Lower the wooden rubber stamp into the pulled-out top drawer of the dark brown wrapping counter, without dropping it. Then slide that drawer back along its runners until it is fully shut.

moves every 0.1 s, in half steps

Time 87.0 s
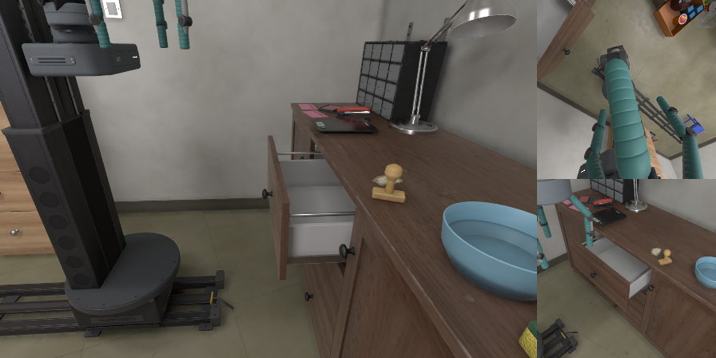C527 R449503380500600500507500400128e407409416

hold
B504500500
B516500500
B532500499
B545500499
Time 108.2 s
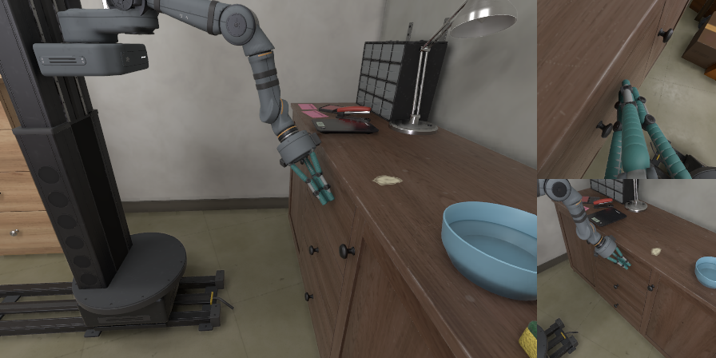C527 R542599418552573456471466410012e481490453

hold
R503502500
R498502501500500500540
R479498498500500500540
R452492495500500500540
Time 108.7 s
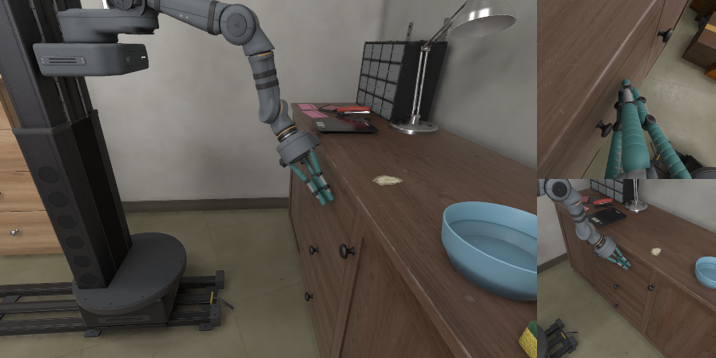C527 R541599418552573456471466410016e481489453

R423486491500500500540
R404484492500500500540
R404486492500500500540
R417488493500500500540
R438492495500500500540
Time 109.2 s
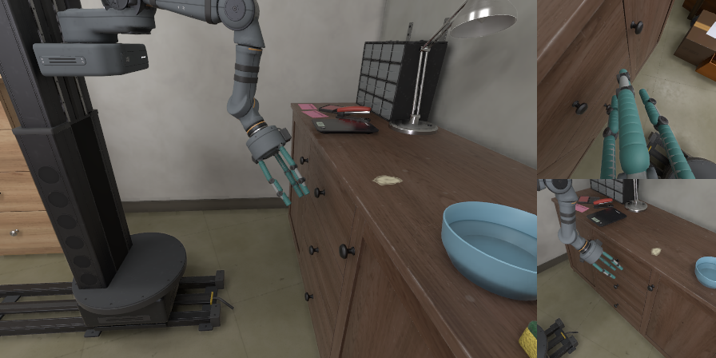C527 R518594416552573456472466410058e481482448

R457494494498500501540
R478498496498500501540
R493500500500502500540
R500500500500502500540
R500500500500500500534
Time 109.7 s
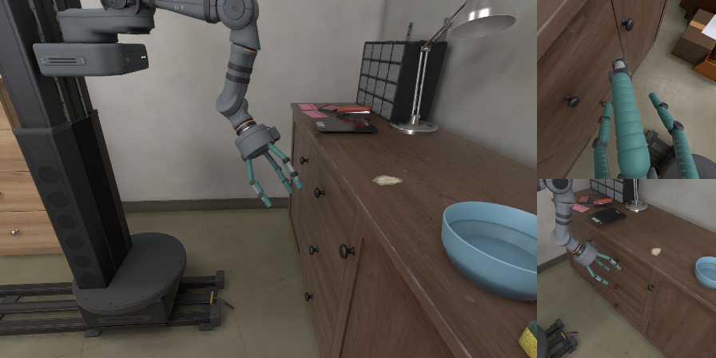C527 R513594415552573456471466410103e481481447

hold
hold
hold
hold
hold
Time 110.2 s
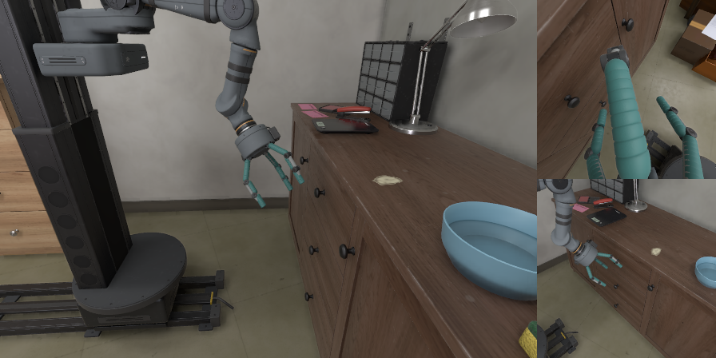C527 R512594415552573456472466410128e481481447

hold
hold
hold
hold
hold
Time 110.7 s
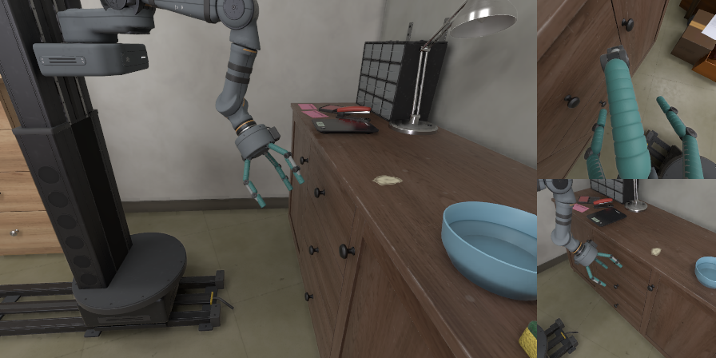C527 R512594415552573456472466410128e481481447

done
